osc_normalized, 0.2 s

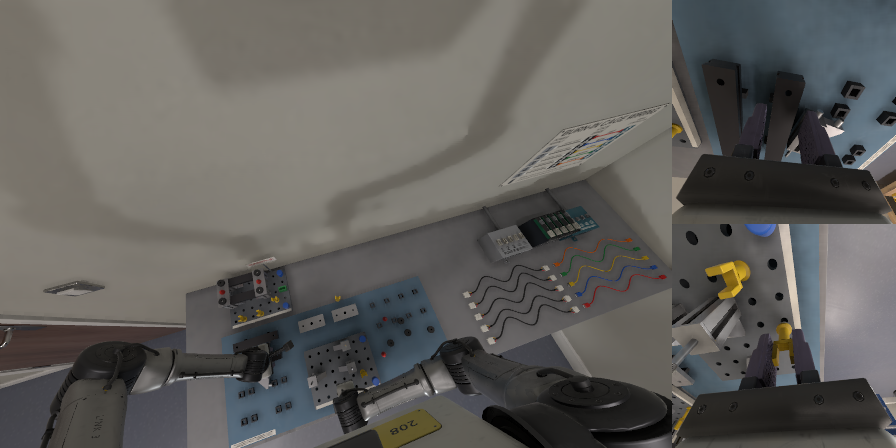R 23 2 87, 0 0 -100, -100 2 0, 21. L 207 243 70, 0 0 -100, -100 2 0, 40. Base. Camera 218 -19 1011, 41 -13 -90, -30 -95 0

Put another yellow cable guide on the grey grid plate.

[-0.001, -0.004, -0.013, 0.001, 0.000, 0.014, 1.00, 0.002, 0.008, -0.058, 0.000, 0.000, 0.000, 0.15, 0.000, 0.000, 0.000]
